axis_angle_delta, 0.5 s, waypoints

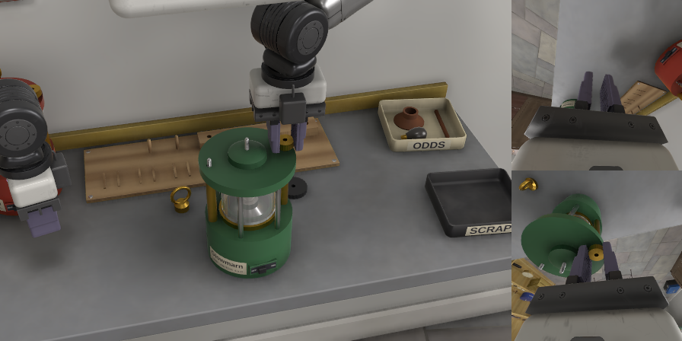R 171 -57 200, 0 0 -100, -6 -100 0, 22. L 151 290 131, 1 0 -100, 98 21 1, 16. Base. Camera -558 140 786, 74 -16 -65, -21 -98 0

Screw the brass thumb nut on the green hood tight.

right position: 0.0 0.2 0.0; rotation: 0.00 0.00 -1.00 66.6; gripper: 1.2
left position: 0.0 0.0 0.0
base: 0.0 0.0 0.0
